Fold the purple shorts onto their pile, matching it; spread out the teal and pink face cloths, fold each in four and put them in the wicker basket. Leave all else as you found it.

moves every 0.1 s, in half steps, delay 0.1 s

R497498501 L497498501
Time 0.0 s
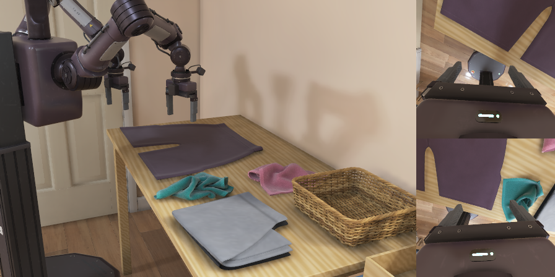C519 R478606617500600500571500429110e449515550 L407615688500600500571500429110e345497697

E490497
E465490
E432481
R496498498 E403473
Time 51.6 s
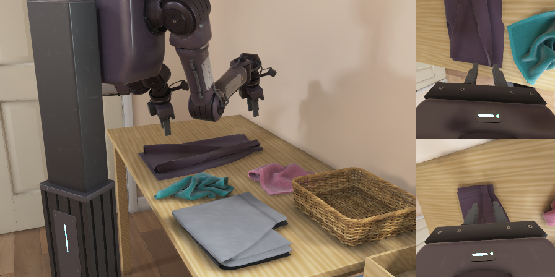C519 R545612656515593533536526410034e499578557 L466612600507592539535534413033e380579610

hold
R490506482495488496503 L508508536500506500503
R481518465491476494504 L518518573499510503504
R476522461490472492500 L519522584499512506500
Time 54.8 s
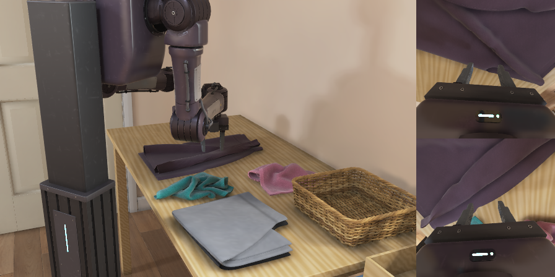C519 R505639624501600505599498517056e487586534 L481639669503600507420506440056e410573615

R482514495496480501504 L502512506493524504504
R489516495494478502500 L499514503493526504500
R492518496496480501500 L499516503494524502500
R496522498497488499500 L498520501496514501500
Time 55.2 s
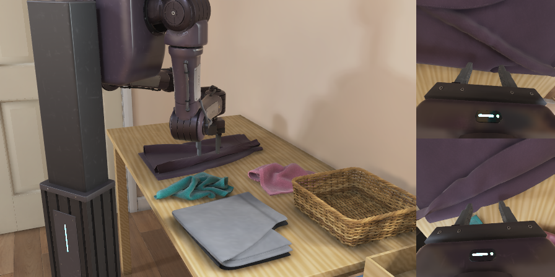C519 R501643623500600501595500533060e487586535 L482643670500600502410501457060e414568620

R499526498 L499524498500506500500
R499532498 L498528497
R499532498 L496528498
R499518498 L497516499
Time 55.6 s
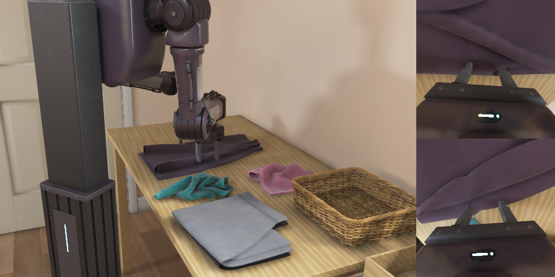C519 R501649623500600500593500538060e490585535 L482649671500600500407500463060e416565622

L499502498
hold
hold
hold
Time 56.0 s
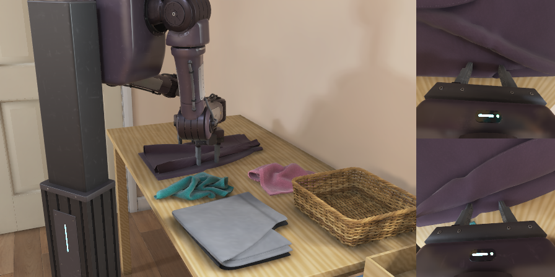C519 R501651623500600500593500538060e491585535 L482651671500600500407500463060e416565623

hold
R499502498 L498502497
R499506498 L499504496
R501506497 L499504496
R501506497 L499504496
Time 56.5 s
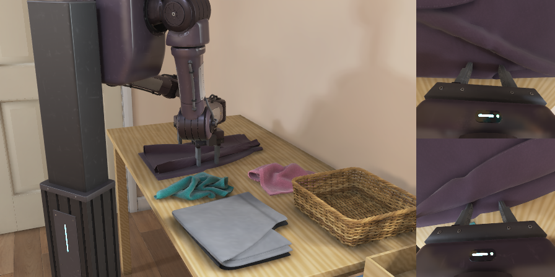C519 R501652623500600500593500537060e491585535 L482652671500600500407500463060e416565623

R499506498 L499504496
R499506498 L499504496
hold
hold
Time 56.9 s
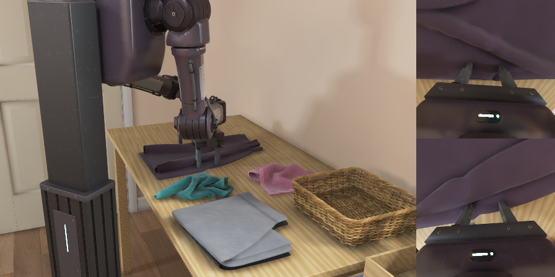C519 R501654622500600500593500538060e492585535 L482653670500600500407500463060e417564623

hold
L497500499
L495500503
L493500507
L492500510
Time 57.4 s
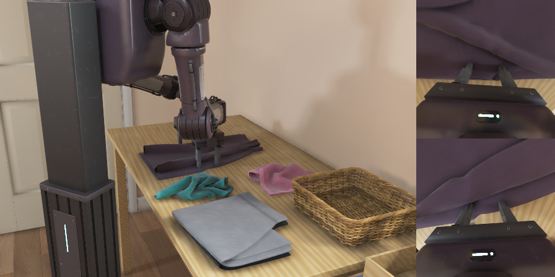C519 R501654622500600500593500538060e492585535 L482653671500600500407501463060e417564623

L492500510
L491500508
L490500510
L491500511
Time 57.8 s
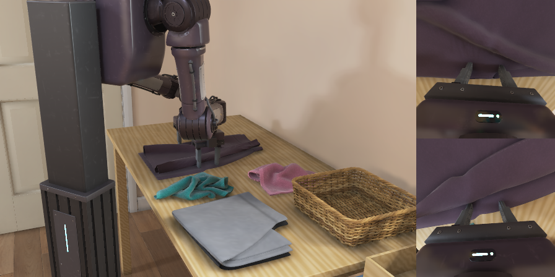C519 R501654622500600500593500538060e492585535 L481653673501600500407501463060e418563624

L491500511
L490500510
L490500510
L490502510
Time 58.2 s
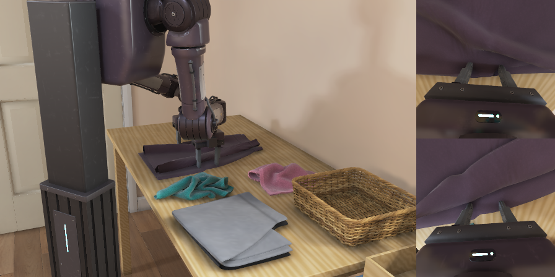C519 R501654622500600500593500538060e492585535 L480653675501600500407501464060e418562625

L490502507
L494500502
hold
hold
R498476501504500502500
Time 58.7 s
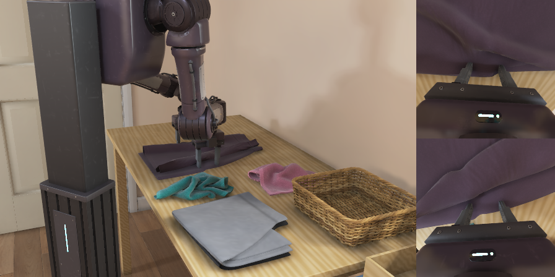C519 R501654622500600500593500538060e492585535 L479653676501600500407501463060e418561626

R495454506509500503500
R492452513512500504500
R490464517511500505510
R486478529512500507500
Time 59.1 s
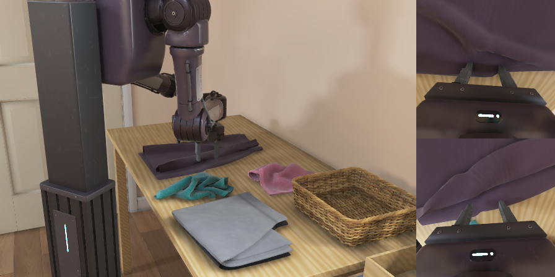C519 R500646624498600506593500538060e488586534 L480653677501600500407501463060e418561626

R480492538513500505520
R475496548516500506500
R469498555516500506530
R464496561516500506500
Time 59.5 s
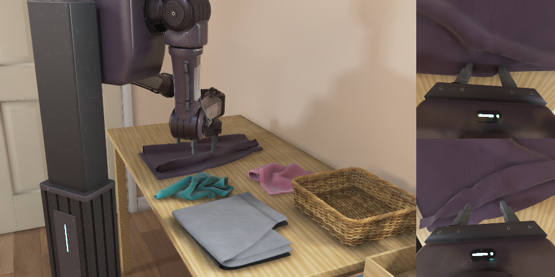C519 R496644633493598516593500538074e487585536 L480653677501600500407501463060e418561626

R467496561516500506512
R471498554516500506500
R475500546516500506500
R480504538
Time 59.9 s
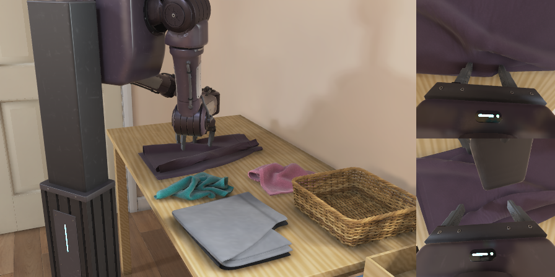C519 R489643646489596527593500538100e488584542 L480653677501600500407501463060e418561626

R484510530
R490518524
R493522514
R496522505
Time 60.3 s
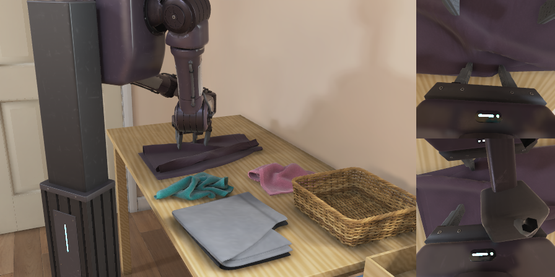C519 R486646653487594531593500538100e489583547 L479653677501600500407501463060e418561626

R500520500
R502516499
R499512498
R499506496
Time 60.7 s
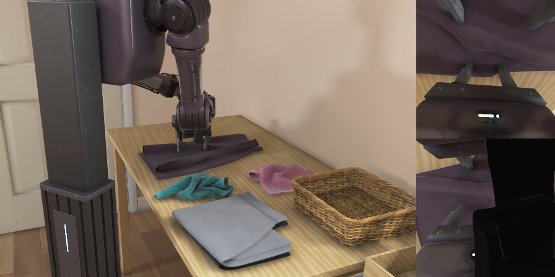C519 R486651654487594531593500538100e490582549 L479653677501600500407501463060e418561626

R502502492
R504500485
R505498479
R508498476
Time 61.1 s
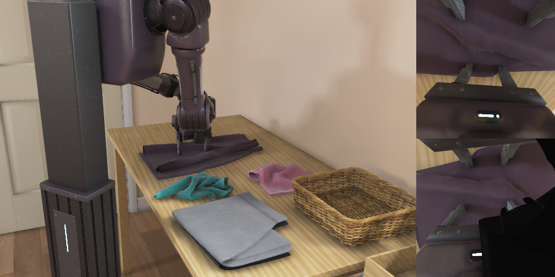C519 R486652653487594531593500538100e490583548 L479653677501600500407501463060e418561626

R511500470
R514498467
R515498461
R517500457
